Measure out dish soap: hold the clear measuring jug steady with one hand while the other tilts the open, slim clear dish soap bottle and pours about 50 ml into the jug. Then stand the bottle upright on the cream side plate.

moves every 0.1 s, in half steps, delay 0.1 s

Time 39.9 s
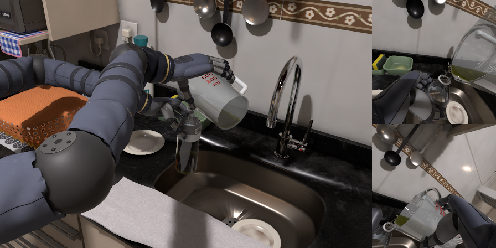C531 R516583430550582526572443540093t515493624i521603625m504599626r488596622l472597606e470562326 L506622448567564462454496411056t518492624i521421625m504422626r488426621l473427609e393595485

hold
hold
Rt500529502i499490502m501491500r500496500
hold
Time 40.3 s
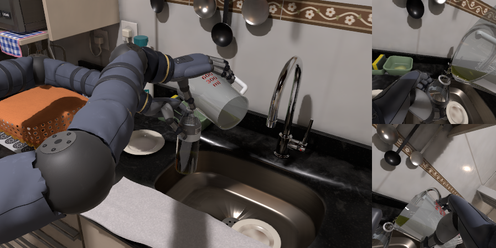C531 R516583430550582526572443540093t515493624i521603625m504599626r488596622l472597606e470562326 L506622448567564462454496411056t518492624i521421625m504422626r488426621l473427609e393595485

hold
hold
R501504495506500503500
R504510491512500509500
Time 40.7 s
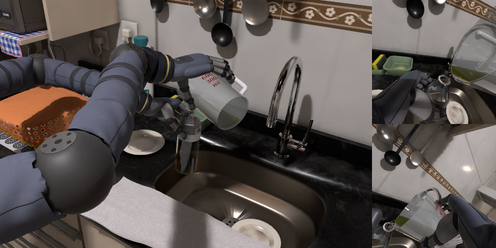C531 R516583430550582526572443539093t515493624i520603625m504599626r488595622l472597606e471563326 L506622448567564462454496411056t518492624i521421625m504422626r488426621l473427609e393595485

R506514487517500513500
R508514486522500515500 L499498498
R506518487522498515500
R506516490520500514500
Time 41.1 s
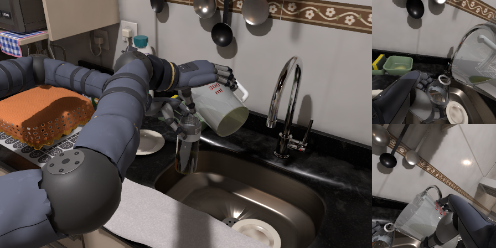C531 R518586428542582538578446531093t515493624i520603625m504599626r488595622l472597606e474568320 L506622448567564462454496411056t518492624i521421625m504422626r488426621l473427609e393595485

R503508494515500510500
R501500497507500505500
R501498497505500504500
R500498496506500503500
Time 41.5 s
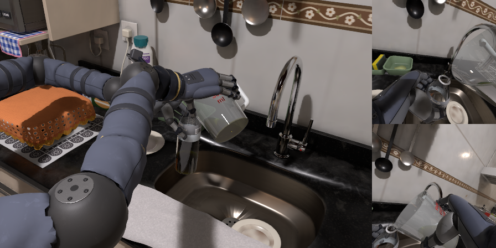C531 R518588427536581546581448527093t514493624i520603625m504599626r488595622l472597606e475571318 L506622448567564462454496411056t518492624i521421625m504422626r488426621l473427609e393595485

R500498496504500502500
hold
hold
hold
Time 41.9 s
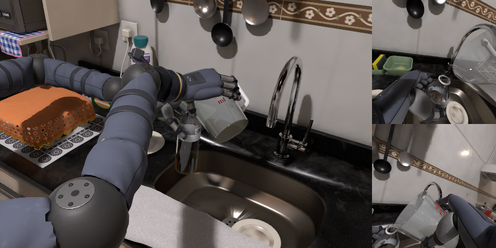C531 R518588427535581548582449526093t514493624i520603625m504599626r488595622l472597606e475571317 L506622448567564462454496411056t518492624i521421625m504422626r488426621l473427609e393595485

hold
hold
hold
hold
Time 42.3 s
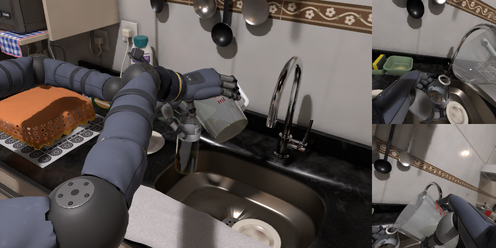C531 R518588427535581548582449526093t514493624i520603625m504599626r488595622l472597606e475571317 L506622448567564462454496411056t518492624i521421625m504422626r488426621l473427609e393595485

hold
hold
hold
hold
